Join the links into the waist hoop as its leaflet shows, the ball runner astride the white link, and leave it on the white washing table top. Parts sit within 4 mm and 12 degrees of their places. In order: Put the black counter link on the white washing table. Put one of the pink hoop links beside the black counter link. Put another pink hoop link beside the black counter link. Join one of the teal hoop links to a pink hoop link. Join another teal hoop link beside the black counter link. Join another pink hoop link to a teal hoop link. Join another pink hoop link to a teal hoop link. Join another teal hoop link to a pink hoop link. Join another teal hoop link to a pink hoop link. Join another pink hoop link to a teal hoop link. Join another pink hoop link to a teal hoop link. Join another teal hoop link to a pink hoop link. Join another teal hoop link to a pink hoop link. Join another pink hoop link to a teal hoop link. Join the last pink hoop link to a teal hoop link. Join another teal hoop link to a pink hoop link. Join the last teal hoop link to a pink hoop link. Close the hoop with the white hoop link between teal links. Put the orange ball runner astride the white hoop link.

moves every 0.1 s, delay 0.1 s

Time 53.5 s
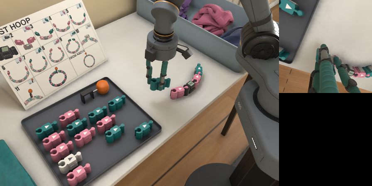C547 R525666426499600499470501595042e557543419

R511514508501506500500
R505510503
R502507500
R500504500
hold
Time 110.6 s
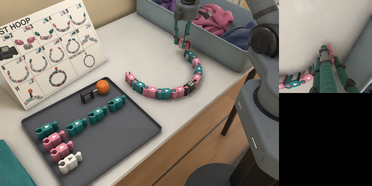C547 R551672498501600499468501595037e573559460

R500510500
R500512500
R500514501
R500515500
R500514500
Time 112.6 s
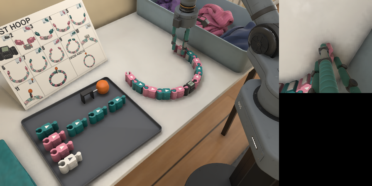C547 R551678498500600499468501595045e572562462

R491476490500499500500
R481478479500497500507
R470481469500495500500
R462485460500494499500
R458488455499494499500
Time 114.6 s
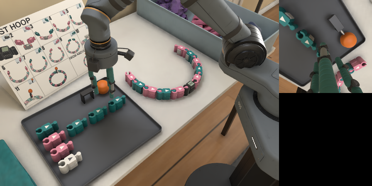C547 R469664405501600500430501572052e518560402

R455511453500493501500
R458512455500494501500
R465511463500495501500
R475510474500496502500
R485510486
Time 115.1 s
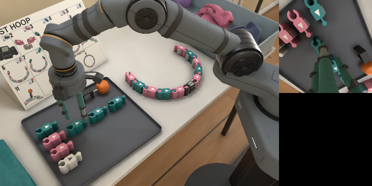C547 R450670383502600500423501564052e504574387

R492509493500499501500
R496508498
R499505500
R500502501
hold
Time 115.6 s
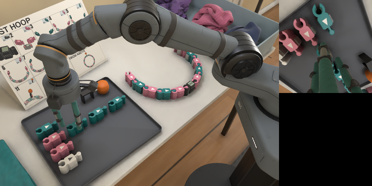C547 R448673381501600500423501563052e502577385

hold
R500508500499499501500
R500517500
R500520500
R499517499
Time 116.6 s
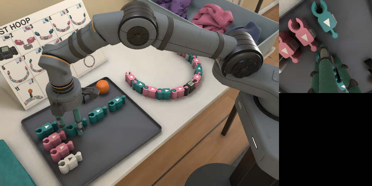C547 R448681381500600499422501563043e500581386

hold
hold
R500499500
R500492500
R500484501
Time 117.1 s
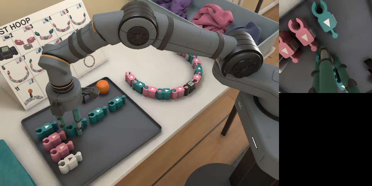C547 R448680381500600499422501563042e501581386

R500474501
R501469501500501500500
R505470507501506500500
R510475516501512499500
R516479528500521499500
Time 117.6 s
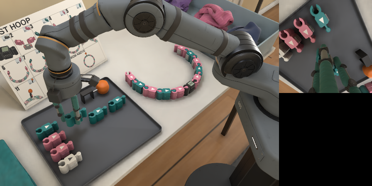C547 R450665386500600500431500572042e505571388

R522482539499529500500
R527487546499534500500
R530492550500537499500
R530497551500539499500
R530500551500539499500e522490532
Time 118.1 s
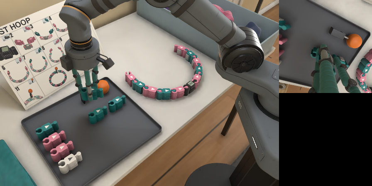C547 R463660409499600500483500599042e516560403

R531500552500539499500e522493532
R531500552500539500500
R530500551500539500500
R529502551501539500500
R530507551501539499500
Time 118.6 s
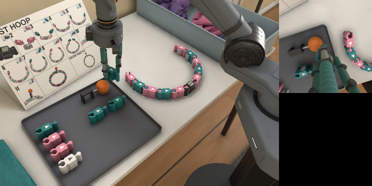C547 R478660437499600500554501584042e527557420

R529513550500537499500
R525515544500532500500
R520514535501526500500
R514512522501517500500
R507512512501510500500
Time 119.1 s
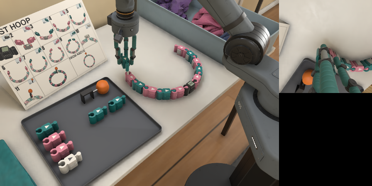C547 R491668459500600500590500543042e531560433

R502510505
R501508501
R500504500
hold
hold
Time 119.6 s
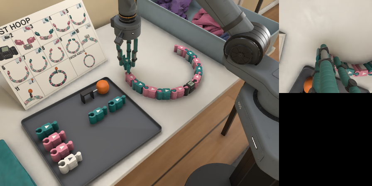C547 R491671460500600501591500541042e531562434

hold
R500500500
R500501500499500499500
R500503500
R499506500
R500509500
R500512500
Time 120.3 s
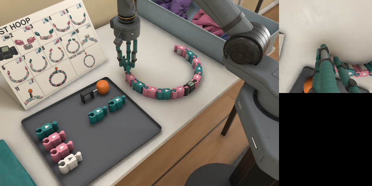C547 R491674460501600500591499541042e529564435

R500514500
R500515500
R500515500
R500513500
R500510500
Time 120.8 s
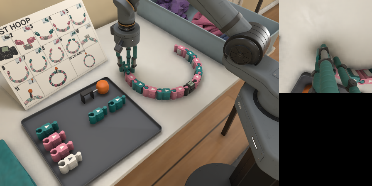C547 R491681460501600500591499541042e527568436

R500507500
R500505500
hold
hold
R499501500500500500510
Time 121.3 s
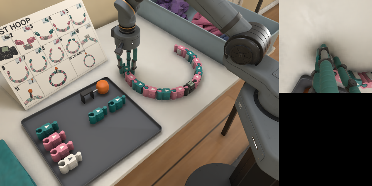C547 R491682460500600500591500541042e527569437

R499501500500500500508
hold
hold
R501497500
R501494500
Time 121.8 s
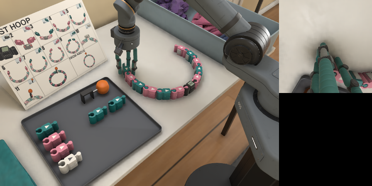C547 R490682460500600500591500541050e527568437

R501488499
R501481499
R498476495
R495473488499502500500
R490473475499504499497
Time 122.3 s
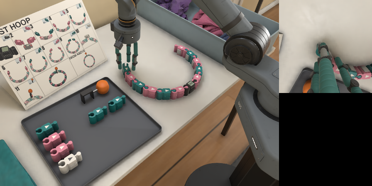C547 R489670456500600499592500539050e530562433

R485475463500506499500
R481482453500507499500
R478490446500508500500
R477497443500508500500
R478500442500508500500
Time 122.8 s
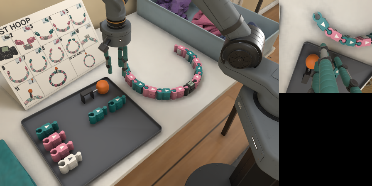C547 R480664432500600500596500528047e525555416

R477503442500509500500
R477508443499509500500
R479512448499508500500
R483514457500506500500
R487513468500504500500
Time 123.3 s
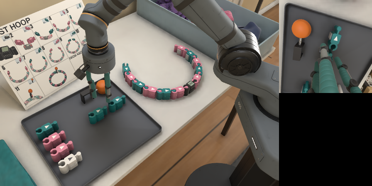C547 R470668403501600500599499513047e515558398

R492512481500503501500
R496511491499502501500
R499509497
R499505499
hold
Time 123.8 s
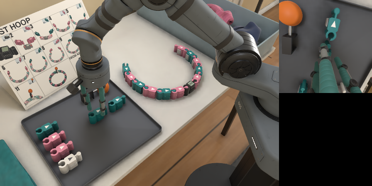C547 R468673398500600499600500510047e512561395

hold
hold
R501501501
R500504502501500501500
R500510501
R500515500
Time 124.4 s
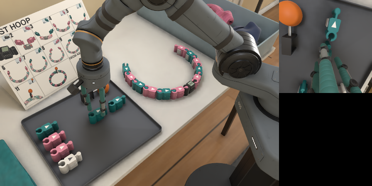C547 R468675398499600500600501510047e511561395

R500516500
R500514500
R500509500
R500503500500500501478
hold
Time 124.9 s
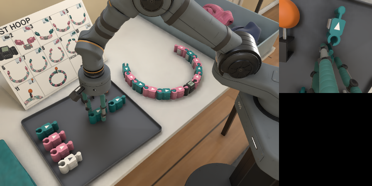C547 R468681398499600500600501510047e509565395

hold
hold
hold
hold
R500499500
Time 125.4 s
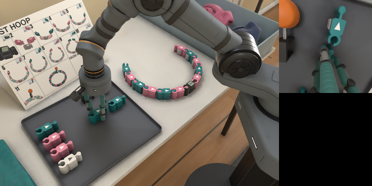C547 R468681398499600500600501510037e509565395

R500492500
R500484500
R500474500
R502469501500499499500
R506471508500495499500
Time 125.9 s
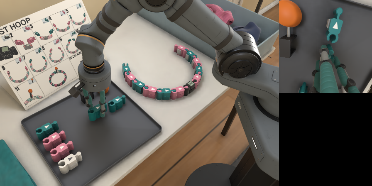C547 R468673398498600500599502510037e514559395

R512476517500490499500
R521481529500483499500e523487522
R528484540500477500500
R534487548499472500500
R537489552500469499500
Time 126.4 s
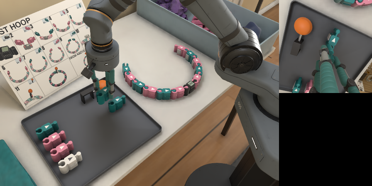C547 R478662413498600500592502539037e526551407

R538495553500468499500
R539499554500468499500
R539501554501468499500
R538500554501468499500
R538500553501468499500
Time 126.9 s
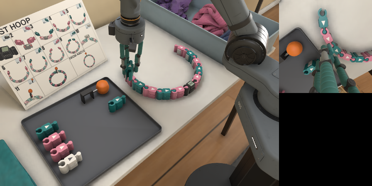C547 R498660442499600500554501584037e541548425

R538501553500468499500
R538501554500468499500
R538500554501468500500
R538501554501468500500
R538503553501468500500
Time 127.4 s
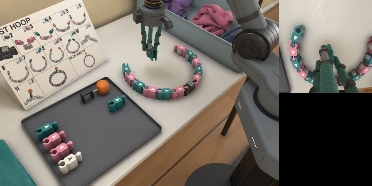C547 R519660474499600499492500600037e554551442

R538509553500468499500
R537513552500468499500
R532514545501473500500
R525512536501478501500
R516511524502485500500
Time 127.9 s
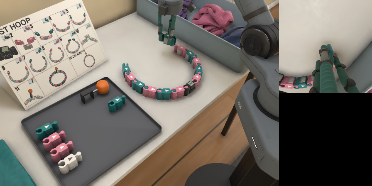C547 R535666498500600499446501584037e564561459

R509512514501491500500
R503511506
R501508501
hold
hold
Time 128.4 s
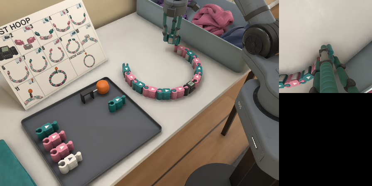C547 R539671504500600499437500578037e565564462

hold
R500501500
R499502500500500499500
R499503500
R499506500
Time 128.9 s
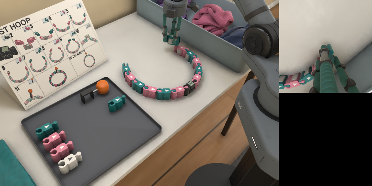C547 R539671503501600500437501578037e564565462

R500509500
R500511501
R500513500
R500515500
R500515500
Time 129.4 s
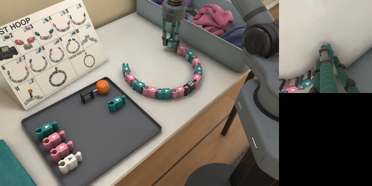C547 R539678504501600500437501578037e563569464

R500513500
R499510500
R500508500
R500505500
hold
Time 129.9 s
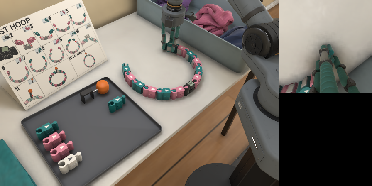C547 R539682503501600500437501578037e562571465

hold
R500501501500500500510
R500501501500500500508
hold
hold
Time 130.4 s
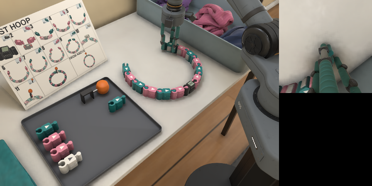C547 R539683504501600499437501578045e562572465

R500497499
R500495500
R500489500
R500481500
R497477495
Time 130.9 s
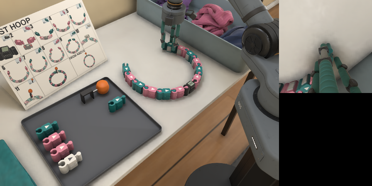C547 R539678504501600500437501578045e563568464

R492476488500499500500
R484478478500498500503
R476482467
R469486457500499500500
R465489452499498500500
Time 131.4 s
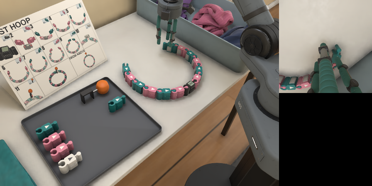C547 R529667490500600501435500576048e559558453

R464491449499497500500
R463494449
R463496448499498500500
R463498448499498500500
R464500448499498500500
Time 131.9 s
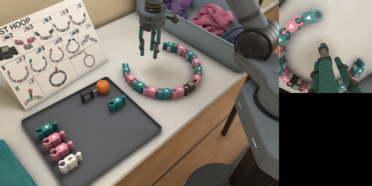C547 R510664462500600500432500574048e547552436

R464500449500498500500
R463500449500497500500
R463500448
R464500448499498500500
R464500449499497500500
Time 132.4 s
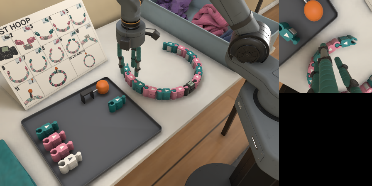C547 R491664433501600500430500571048e533552419

R464500449
R463500449500498501500e478509471
R463500449500498501500
R464500449500497501500
R463501449
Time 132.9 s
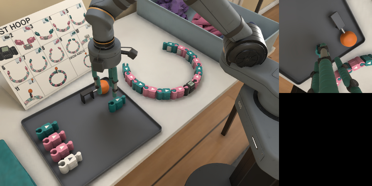C547 R472664405501600500427500568048e520557402

R463501449500498501500
R463502449500498501500
R464505449500498501500
R463508449500497501500
R463510448
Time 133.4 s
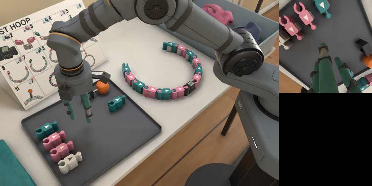C547 R453666377501600500424500565048e506568383

R466510453500498501500
R472510461500498501500
R479510473
R487510484
R493509492
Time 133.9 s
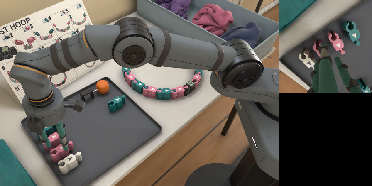C547 R441671358501600501422500563048e497584368

R496508497
R498505500
hold
hold
R500507500499499500500
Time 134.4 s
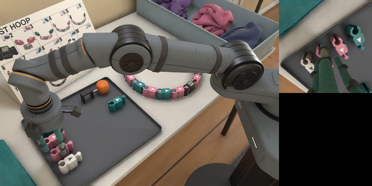C547 R440674357500600500422500563048e496586367

R500514499498499500500
R500517500
R500515500
R500508499
R499502499500500500482
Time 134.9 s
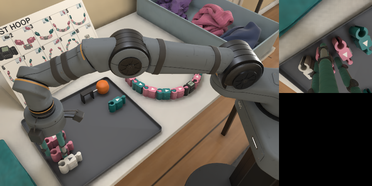C547 R440680357500600499422501562048e496589368

R500500500
hold
hold
hold
hold
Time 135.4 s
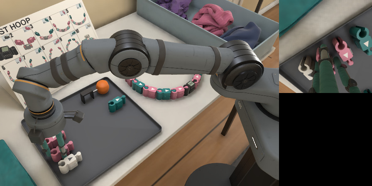C547 R440680357500600499422501562042e495590368

R500499500
R500492500
R500484500
R500475500
R501469502500501500500
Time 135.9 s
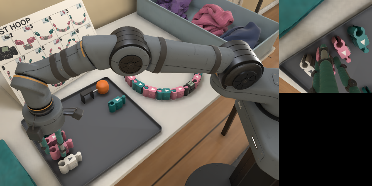C547 R440672357500600498422501562042e496586368

R505470509500505499500
R510476519500511499500
R515481532500519500500
R521483544500526500500
R525486553500531499500e520474538
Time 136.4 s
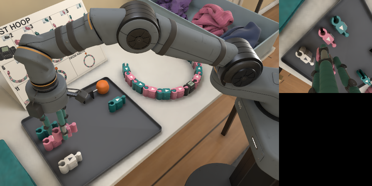C547 R446662370499600499441500581042e503571377

R528489557500534499500
R528495560500535499500
R528498559500536499500
R528500559500536499500
R528501559500535499500
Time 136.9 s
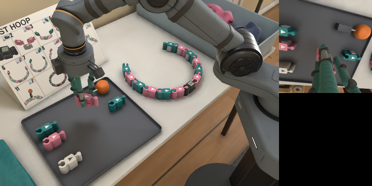C547 R460659402499600499503501600042e514560398

R529501559500535499500
R528500560501535499500
R528500559501535500500
R528500559501535500500
R528501559500536500500
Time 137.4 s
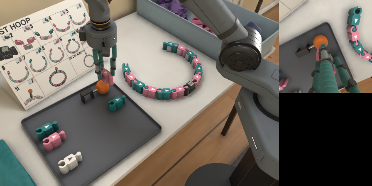C547 R474659435499600500564501577042e523557417

R527503559500536500500
R527509559501535500500
R527513558501534499500
R524513550501529500500
R519512540501523500500
